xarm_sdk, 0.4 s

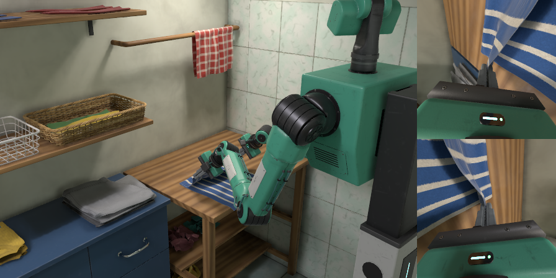R 740 -145 72, 69 18 -70, 70 9 71, 2. L 698 131 71, 65 30 -70, -71 -11 -70, 2. Base. Camera -576 1069 894, 73 -57 -38, -62 -78 0
right.set_servo_cartesian([739.8, -145.4, 72.0, 134.8, -3.5, 101.2])
right.set_gripper_position(15)
left.set_servo_cartesian([698.0, 131.4, 70.9, -135.0, 8.1, -73.1])
left.set_gripper_position(15)
base.move(0.0, 0.0, 0.0)

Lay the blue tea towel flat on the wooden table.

right.set_servo_cartesian([712.1, -149.3, 48.5, 135.4, -3.7, 101.2])
right.set_gripper_position(0)
left.set_servo_cartesian([670.2, 126.5, 47.2, -135.5, 8.3, -73.2])
left.set_gripper_position(0)
